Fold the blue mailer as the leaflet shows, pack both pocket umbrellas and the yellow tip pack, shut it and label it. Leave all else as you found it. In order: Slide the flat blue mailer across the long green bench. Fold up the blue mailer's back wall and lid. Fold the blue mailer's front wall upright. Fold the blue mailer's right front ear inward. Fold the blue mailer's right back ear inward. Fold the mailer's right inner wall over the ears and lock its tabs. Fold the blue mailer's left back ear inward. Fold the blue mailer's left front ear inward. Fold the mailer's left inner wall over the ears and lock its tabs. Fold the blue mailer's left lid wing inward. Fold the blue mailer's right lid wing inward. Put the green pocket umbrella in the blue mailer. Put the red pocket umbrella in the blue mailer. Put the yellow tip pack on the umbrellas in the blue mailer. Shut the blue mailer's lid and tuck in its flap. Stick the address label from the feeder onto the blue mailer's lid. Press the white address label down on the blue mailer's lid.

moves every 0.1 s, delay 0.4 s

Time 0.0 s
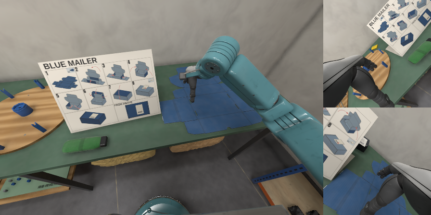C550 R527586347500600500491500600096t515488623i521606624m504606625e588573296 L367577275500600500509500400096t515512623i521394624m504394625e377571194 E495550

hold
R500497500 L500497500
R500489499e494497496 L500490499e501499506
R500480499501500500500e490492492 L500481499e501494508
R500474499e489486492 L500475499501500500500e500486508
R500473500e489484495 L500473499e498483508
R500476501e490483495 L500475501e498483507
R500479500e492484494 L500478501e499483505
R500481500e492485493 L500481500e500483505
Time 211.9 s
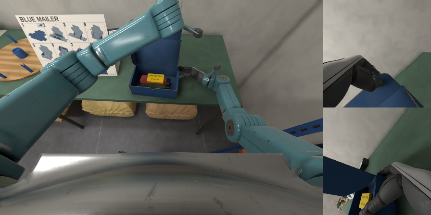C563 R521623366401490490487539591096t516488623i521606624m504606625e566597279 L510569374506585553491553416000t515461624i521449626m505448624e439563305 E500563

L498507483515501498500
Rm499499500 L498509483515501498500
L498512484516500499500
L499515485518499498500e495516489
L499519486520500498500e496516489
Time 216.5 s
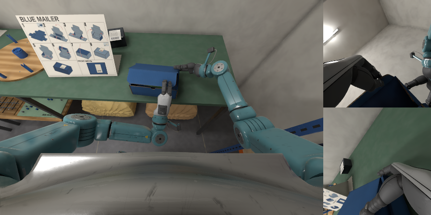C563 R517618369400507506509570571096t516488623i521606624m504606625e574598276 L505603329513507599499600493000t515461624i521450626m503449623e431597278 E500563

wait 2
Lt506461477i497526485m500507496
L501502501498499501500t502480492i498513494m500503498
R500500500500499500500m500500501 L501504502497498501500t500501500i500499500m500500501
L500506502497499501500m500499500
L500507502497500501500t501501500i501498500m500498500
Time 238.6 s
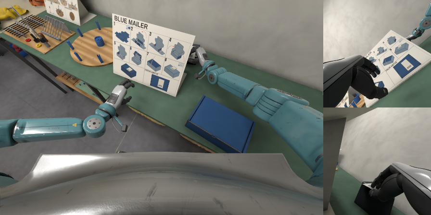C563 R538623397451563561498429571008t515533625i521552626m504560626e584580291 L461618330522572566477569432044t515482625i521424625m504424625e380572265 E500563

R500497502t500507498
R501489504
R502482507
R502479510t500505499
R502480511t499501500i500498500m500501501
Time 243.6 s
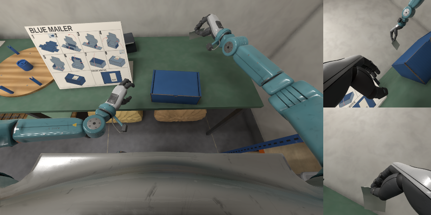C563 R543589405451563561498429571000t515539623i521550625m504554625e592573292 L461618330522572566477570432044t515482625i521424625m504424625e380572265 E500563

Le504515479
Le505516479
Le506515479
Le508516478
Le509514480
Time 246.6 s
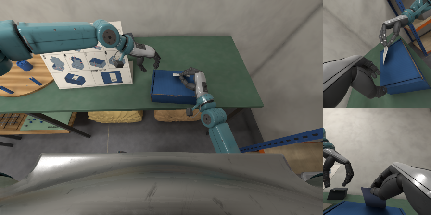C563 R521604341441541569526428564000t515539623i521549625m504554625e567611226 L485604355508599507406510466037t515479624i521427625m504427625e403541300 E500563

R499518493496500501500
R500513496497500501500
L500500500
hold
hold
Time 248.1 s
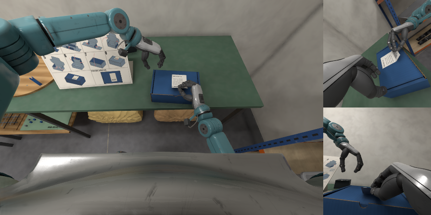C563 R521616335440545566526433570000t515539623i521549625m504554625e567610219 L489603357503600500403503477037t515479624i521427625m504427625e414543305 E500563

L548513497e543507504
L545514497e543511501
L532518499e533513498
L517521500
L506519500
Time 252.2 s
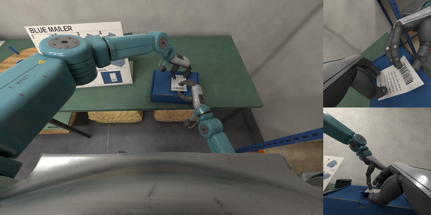C563 R521616334440546565525433570022t514525624i521563625m504563625e569610219 L522620356502600500403502477038t516480624i521427625m504427625e445553307 E500563

R551487497500488500500 L500506500i500504499
R552487498500488500500 Lt499501500i500496500m500498500
R553487499500488500500 L501505500t499503501m500497501
R542490500500491500500 Lt498503501
R522495500 Lt498503501
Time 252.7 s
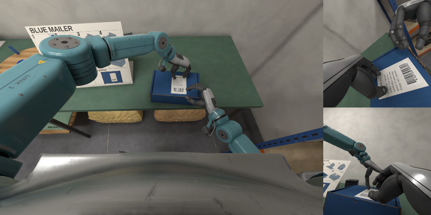C563 R531613325430546554513433573018t516529624i521563625m504563625e597600220 L521620356502600500403502477033t516478624i521431625m504429625e445553308 E500563

hold
hold
hold
hold
hold
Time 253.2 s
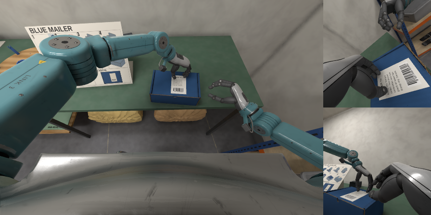C563 R553607324421546542500433575017t515530625i521563625m504563625e625574232 L521619356502600500403502477037t516479624i521428625m504427625e445553308 E500563

hold
R499501501 Lt498502500
hold
R500501501
Lt497502501
hold
R502500500t500497500i500503500m500503500 L499506500500500500500t497503501
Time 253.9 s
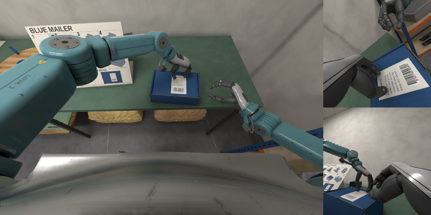C563 R552607324422546542501433574017t515530625i521563625m504563625e625574232 L522619356502600500403502477037t516479624i521427625m504427625e445553308 E500563

R511496498t500492500i500509500m500509500 L499506500500501503500
R521491496t500487500i500514500m500514500 L499506500499501506500
R527488495t500483500i500517500m500517500 L499505501499501505500
R527488494t500482500i500518500m500518500e512472497 L498504500t500501500
R527488494t500484500i500514500m500514500 L497500500500500498500t502498500
R525489494m500509500 L497496498501500496500t502498499i500499501e484505501
R515493497 L497495485501500495500
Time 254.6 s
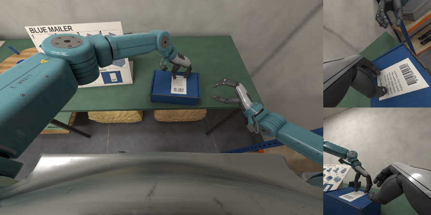C563 R557606323422546542500433575032t515523625i521571625m504571625e627570231 L522619356498600500403498477038t514480625i521428625m504427625e447552308 E500563

R505498499 L496499473501500495500
L496505478501500496500i500501500
L499510491
L501508499
L500506500499500501500
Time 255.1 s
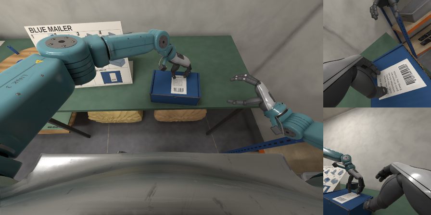C563 R570600320422546541500433575072t515503625i521590625m504590625e632555231 L521618353502600500403502478038t515480624i521426626m504427625e442553308 E500563

L501506500498500505500t500498500
L501505500498500508500
L501504500499500507500
L500504500499501503500i500499500
L498500500500501499500
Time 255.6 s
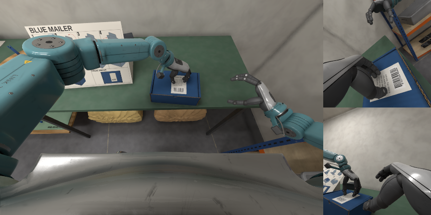C563 R570600320422546542500433574073t515502625i521590625m504591625e632555231 L520619348505600501403505477039t515481624i521427626m504427625e436553308 E500563

L498496497501500496500
L497495487501500495500i500499500
L497498478501500495500e479493500
L497505483
L499509493
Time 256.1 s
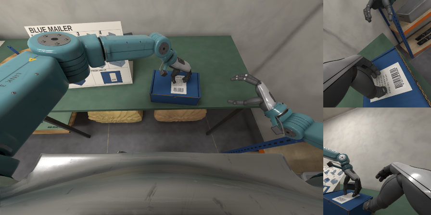C563 R570600320422546542500433575073t515502625i521590625m504591625e632555231 L521619348498600500402498478037t515479624i521427625m504427625e440552308 E500563

L500509498
hold
L501505500499500504500
L502505501498500508500t501500501
L502504500498500507500t501501501
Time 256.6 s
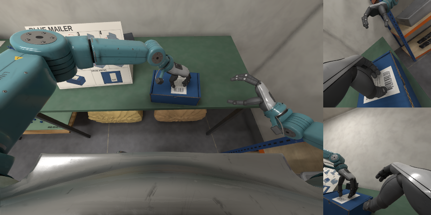C563 R570600320422546542500433574073t515502625i521590625m504591625e632555231 L520620342505600501403505478038t515479624i521427626m504427625e432551308 E500563

L499504500499500503500
L498500500500500499500
L497495498501500496500
L497495487502500495500m500499501
L497498478501500495500
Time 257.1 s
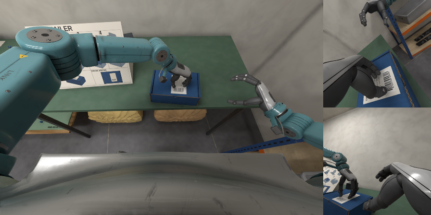C563 R570600320422546542500433575073t515502625i521590625m504591625e632555231 L520620342497600499403497477037t515480625i521428625m504428625e436549309 E500563

L498505482500501497500
L499509493m500501500e498502499
L500508499500500500500
hold
L500506500499500504500t499499500
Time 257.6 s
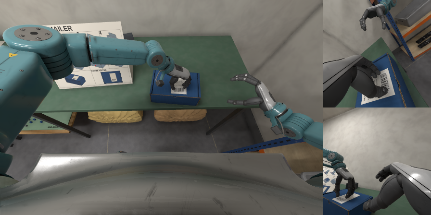C563 R570600320422546542500433575073t515502625i521590625m504591625e632555231 L519619336504600501403504477038t515480625i521427625m504426626e430549308 E500563

L501505501498500508500
L501505500498500507500t499499499
L499503500m500499500
L497494500
L494483499t500501500
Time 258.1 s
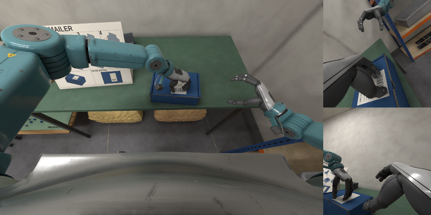C563 R570600320422546542500433574073t515502625i521590625m504591625e632555231 L519620335502600501403503478038t515480625i521427625m504427626e431548308 E500563

L481476496i500501500
L466477492e464480497
L456479490e456480493
L454480490e455483489
L454480489e455486485
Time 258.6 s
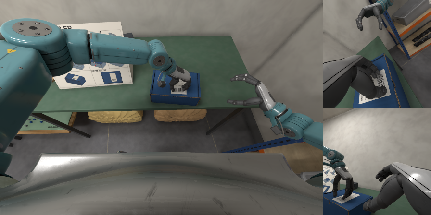C563 R570600320422546542500433575073t515502625i521590625m504591625e632555231 L518617335497600499403496478037t515479624i521426625m504427625e432545309 E500563

L454480489e457487482
L454481489
R500500500 L457483490
L472489494
hold
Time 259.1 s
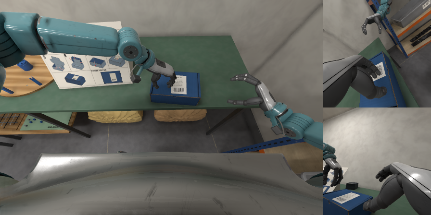C563 R570600320422546542500433575073t515502625i521590625m504591625e632555231 L497605330497600500403497477037t515479624i521427625m504427625e410536304 E500563

hold
hold
hold
hold
L500500500
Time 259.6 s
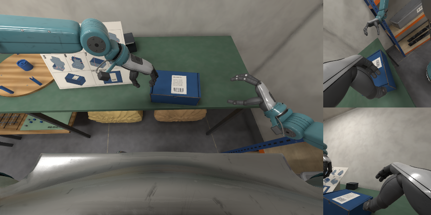C563 R570600320422546542500433575073t515502625i521590625m504591625e632555231 L481599326497600499403497478037t515479624i521427625m504427625e395532295 E500563

R500499499
R500499499
hold
hold
hold
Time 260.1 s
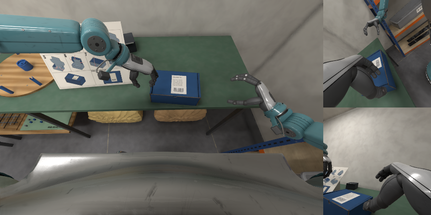C563 R570600320422546542500433575073t515502625i521590625m504591625e632555231 L481599326496600499403496478037t515479624i521427625m504427625e395532295 E500563

hold
hold
hold
hold
hold
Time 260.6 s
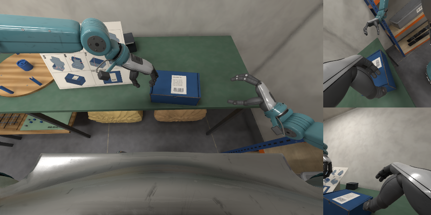C563 R570600320422546542500433575073t515502625i521590625m504591625e632554231 L481599326496600499403496478037t515479624i521427625m504427625e395532295 E500563

hold
hold
hold
hold
hold
